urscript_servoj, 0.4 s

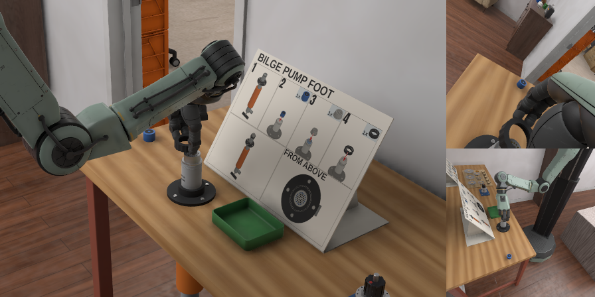R joints 38 20 90 38 -100 -71, 559 -214 135, 1 1 -100, 73 69 2, 48, tips 19 24 149, 31 90 150, 8 92 149, -13 52 67. Torso joints 779. Base. Camera -750 -735 918, 82 28 -50, 33 -94 3
servoj([0.6658, 0.3472, 1.5664, 0.6644, -1.7493, -1.2433])
rq_move(149)
set_thumb([0.019, 0.024, 0.149])
set_index([0.031, 0.090, 0.150])
set_middle([0.008, 0.092, 0.149])
set_ring([-0.013, 0.052, 0.067])
set_torso([0.779])
set_base([0.000, 0.000, 0.0000])

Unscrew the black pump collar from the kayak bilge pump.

servoj([0.4841, 0.1939, 1.7806, 0.5240, -1.5579, -0.8511])
rq_move(181)
set_thumb([0.022, 0.043, 0.145])
set_index([0.029, 0.076, 0.148])
set_middle([0.008, 0.089, 0.148])
set_base([0.000, 0.000, 0.0002])
